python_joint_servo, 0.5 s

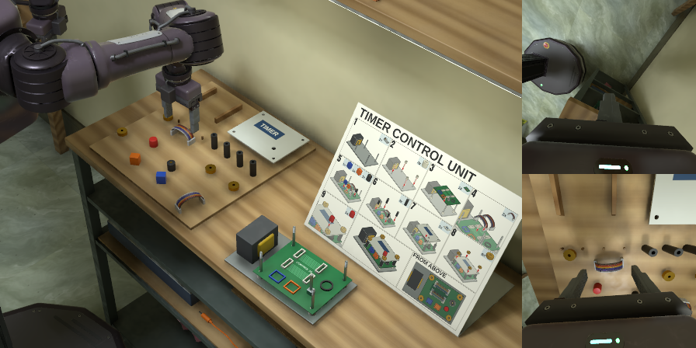R joints 88 24 -111 82 -67 1 153, 514 -119 69, 0 0 -100, -8 -100 0, 81. L joints 110 49 -128 108 -64 6 -108, 454 252 137, 0 -1 -100, 96 29 0, 0. Torso joints 762. Base. Camera -636 -1239 1307, 59 45 -66, 61 -80 0
right.servo_j([1.529, 0.423, -1.945, 1.429, -1.175, 0.010, 2.667])
right.gripper.move(0.081)
left.servo_j([1.920, 0.859, -2.236, 1.877, -1.121, 0.101, -1.885])
left.gripper.move(0.000)
torso.move(0.762)
base.move(0.000, 0.000, 0.000)

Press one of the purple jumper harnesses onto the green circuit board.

right.servo_j([1.462, 0.399, -1.961, 1.363, -1.122, -0.019, 2.641])
